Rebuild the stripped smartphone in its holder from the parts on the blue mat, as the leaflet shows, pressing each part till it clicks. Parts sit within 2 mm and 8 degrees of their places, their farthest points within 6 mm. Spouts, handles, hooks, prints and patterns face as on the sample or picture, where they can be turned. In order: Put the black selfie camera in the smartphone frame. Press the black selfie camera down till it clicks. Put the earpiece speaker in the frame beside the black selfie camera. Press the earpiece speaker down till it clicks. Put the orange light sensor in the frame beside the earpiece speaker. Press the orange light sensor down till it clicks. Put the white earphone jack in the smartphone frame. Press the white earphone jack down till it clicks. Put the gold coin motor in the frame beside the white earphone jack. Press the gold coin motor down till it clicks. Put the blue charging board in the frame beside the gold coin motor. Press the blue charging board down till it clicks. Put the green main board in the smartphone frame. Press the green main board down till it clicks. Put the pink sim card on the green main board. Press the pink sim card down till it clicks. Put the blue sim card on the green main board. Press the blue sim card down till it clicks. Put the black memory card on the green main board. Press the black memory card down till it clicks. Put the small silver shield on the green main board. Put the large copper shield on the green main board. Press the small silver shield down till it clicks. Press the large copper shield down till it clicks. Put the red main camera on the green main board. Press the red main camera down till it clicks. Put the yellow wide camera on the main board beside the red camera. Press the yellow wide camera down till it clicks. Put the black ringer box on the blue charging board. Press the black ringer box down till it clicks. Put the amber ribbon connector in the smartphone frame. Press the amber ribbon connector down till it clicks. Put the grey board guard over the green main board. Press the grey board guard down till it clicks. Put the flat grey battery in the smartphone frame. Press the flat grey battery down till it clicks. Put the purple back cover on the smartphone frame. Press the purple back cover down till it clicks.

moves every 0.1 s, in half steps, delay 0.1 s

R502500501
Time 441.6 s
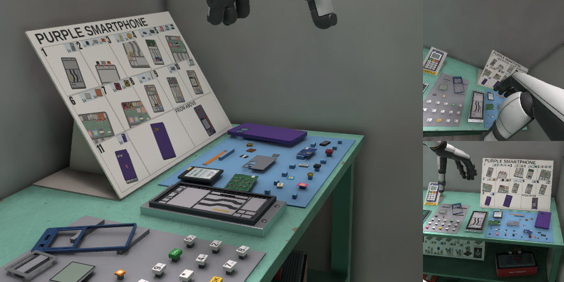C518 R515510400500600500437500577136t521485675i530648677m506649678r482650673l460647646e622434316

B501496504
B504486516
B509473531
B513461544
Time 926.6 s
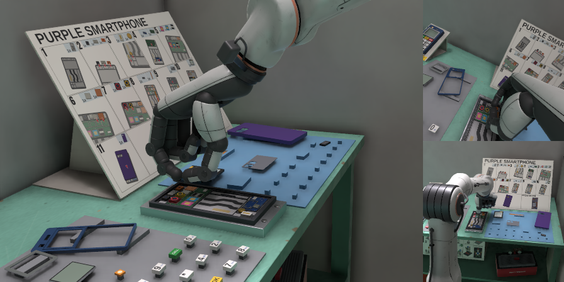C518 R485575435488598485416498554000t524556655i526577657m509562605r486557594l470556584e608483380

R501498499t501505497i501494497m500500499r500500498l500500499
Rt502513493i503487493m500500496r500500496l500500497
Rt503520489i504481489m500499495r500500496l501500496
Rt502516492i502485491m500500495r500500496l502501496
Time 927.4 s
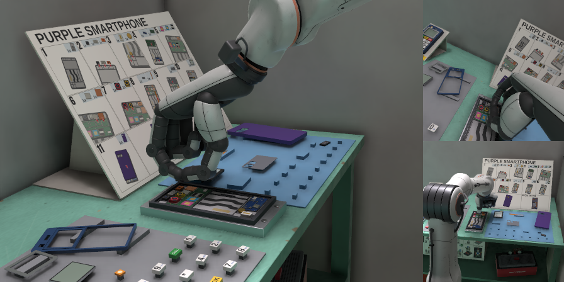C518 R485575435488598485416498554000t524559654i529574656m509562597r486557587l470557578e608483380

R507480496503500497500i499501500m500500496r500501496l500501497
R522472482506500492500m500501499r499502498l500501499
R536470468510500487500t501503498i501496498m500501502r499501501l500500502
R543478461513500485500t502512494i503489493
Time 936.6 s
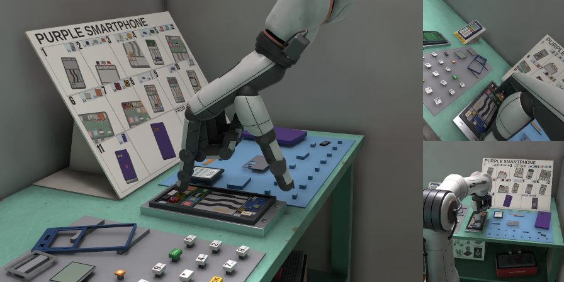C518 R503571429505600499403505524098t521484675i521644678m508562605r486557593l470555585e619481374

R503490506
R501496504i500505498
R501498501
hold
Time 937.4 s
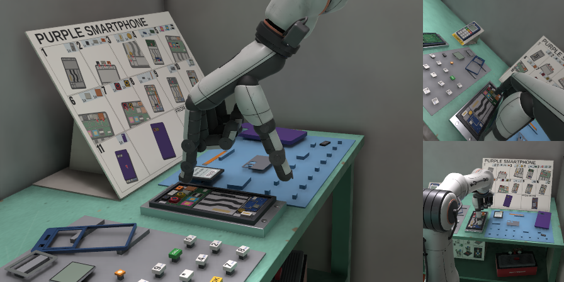C518 R503569430505600499403505524092t521486676i521637679m508562605r486557593l470555585e619481374

hold
Rl500500501
hold
hold
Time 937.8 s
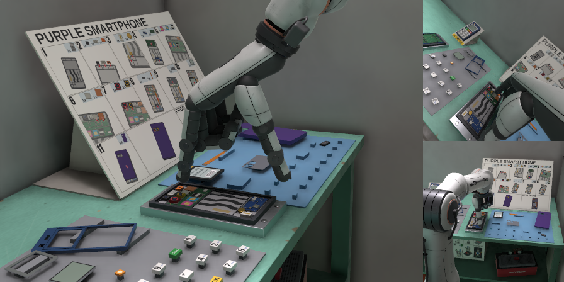C518 R503569430505600499403505524093t521488676i521643678m508562606r486557594l470556585e619481374

R500498503t500502500i500498500
R497498503499502501500t500508500i500493500
R494498503499504501500t500512500i500490500
R491498503500504503500t500512500i500492499
R491498503498504504500t500511500i500492499
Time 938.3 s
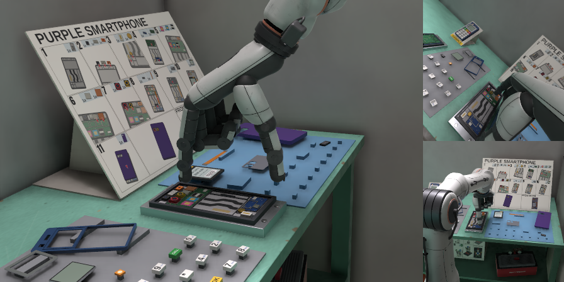C518 R502569431505600498403505526078t522498677i522633679m508562606r486557594l470556585e618481374

R491500503497506503500t500512500i500489500
R493500504497508503500t500512500i500489500
R491498503498506504500t500511500i500488500
R491498503498506504500t500509499i500489496
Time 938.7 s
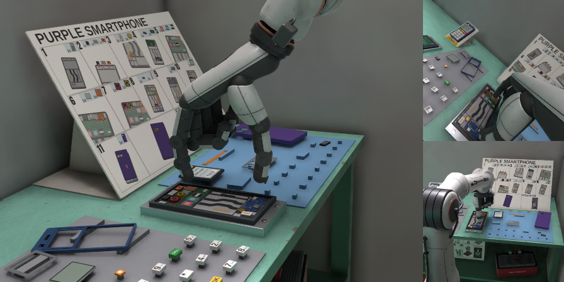C518 R500569431503600496405504530060t522511677i522622678m508562606r486557594l470556585e617481375

R491500503497506503500t500509495i500488490
R491500503497506503500t500509488i501488481
R493498504498506504500t501510483i502489483
R493498504500506503500t500504490i502490489
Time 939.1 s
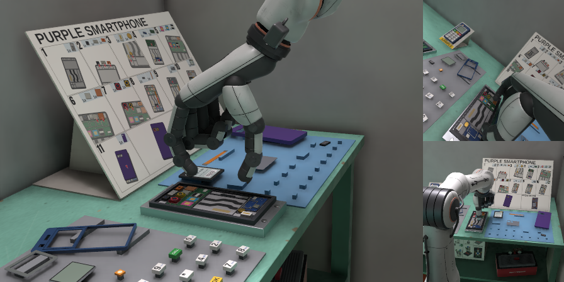C518 R498569432500600494406502534038t522524672i522605667m508562606r486557594l470556585e616482375

R491498503499506501500t501504490i502490496
R491498503497506503500t501508494i501490499
R491498503497506503500t502512495i501488500
R493500501497506503500i500495500
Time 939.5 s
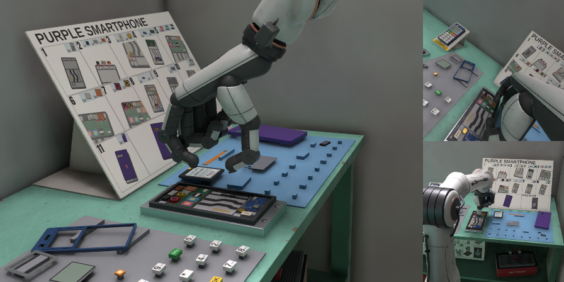C518 R495569432498600493408501539021t523534656i525591656m508561606r486557594l470556585e615482376

R491500503498506504500t501507499i501495500
R493498504498506504500t500505500i500496500
R491498503497508503500t500508500
R491500503497508503500t500500499i500497499m500500499r500500499
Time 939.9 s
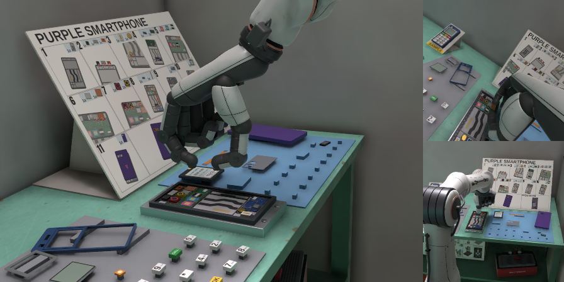C518 R493569433495599491410499543008t524544655i525585657m509561606r486557594l470556585e614482377

R491500503497506503500t501507496i502490495m500500497r500500497l501500497
R493498504497506503500t500502500i500499500m500501500r499500500l501500500
R493498504497506503500t500504501r500500501
R491498503498506504500t500504499i500498499m500501500r499500500l500499500
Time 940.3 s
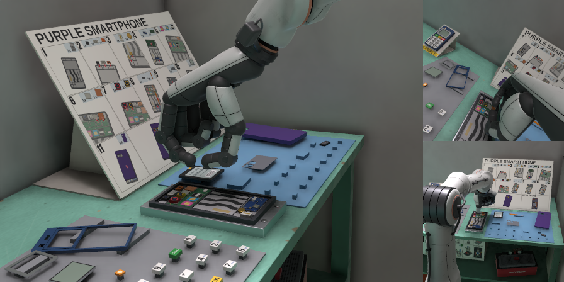C518 R491569434493599489412499548001t525549654i526580655m509562604r486557593l470556584e612482377

R491498503498506504500t500501500i500502500m499500501r500500501l500500501
R493500501497506503500
R493500504499506501500r500500501l500500501
R493500504499506501500t500499501i500501501
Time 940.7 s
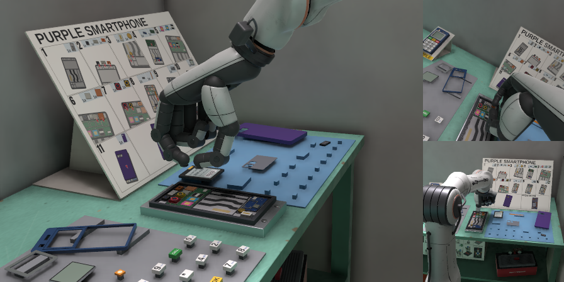C518 R488570434490599487414498552001t525550654i526583656m508562605r486557594l470556585e611482378

R493500501497506503500
R493502501497504503500
R491502503499504501500
R494504503
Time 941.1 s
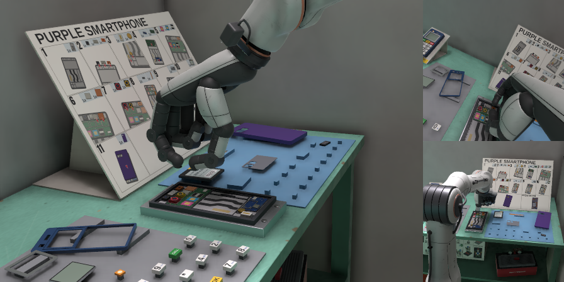C518 R486570435489598486416498555002t524550655i526583657m508562605r486557594l469555585e610483378

R496504501
Ri501500500
hold
hold
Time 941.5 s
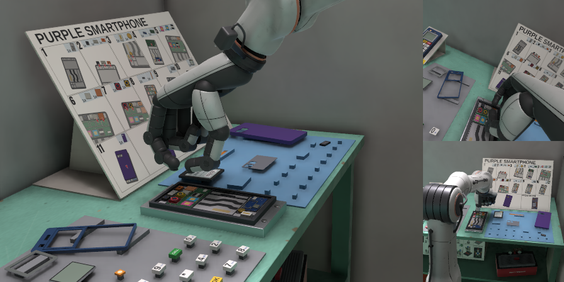C518 R485571435488598486417498556002t524550655i526583657m508562605r486557594l469555585e609483379

R501498499499500501500
hold
hold
R499510496t500503500i499497500
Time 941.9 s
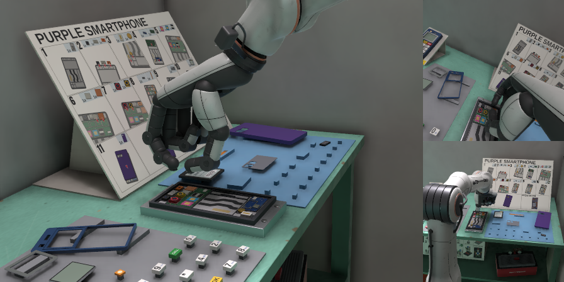C518 R485571435488598485417498556002t524550655i527583657m508562605r486557594l469555585e609483379

R497524491t500505500i499495500m501500500
R496534490t500505500i499495500
R497534491t500504500i500495500
R499522496t500503500i500495500
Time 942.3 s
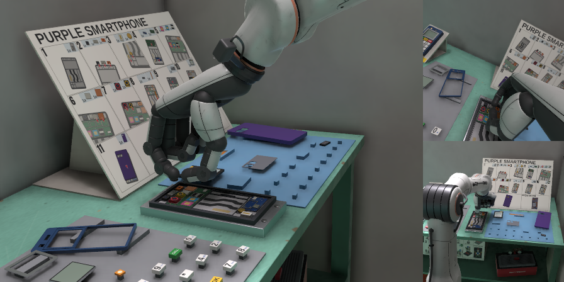C518 R484577433488598485417498556000t525554655i526579657m509562605r486557594l469555585e607484380

R501512499t500503500i501495500
R503506500t500504500
R503508500t500502499i500497498r500500499l501500499
R503510500t501509495i501490494m500500497r500500497l501501497
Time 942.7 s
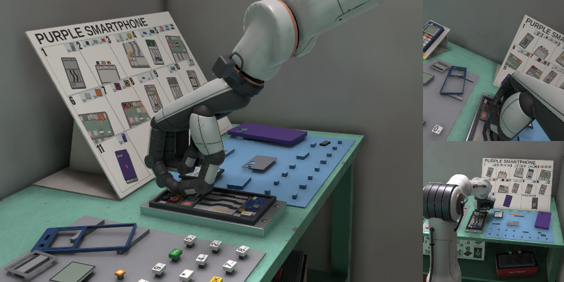C518 R484580433488598485417498556000t525557655i527575658m509562605r486557594l469555585e607484380

R503516500t502517490i503482489m500499495r500500496l501501496
R501524499t503521489i505479487r500500496
R501530499m500500495r500500496l501501496
R503532497m500500495r500500496
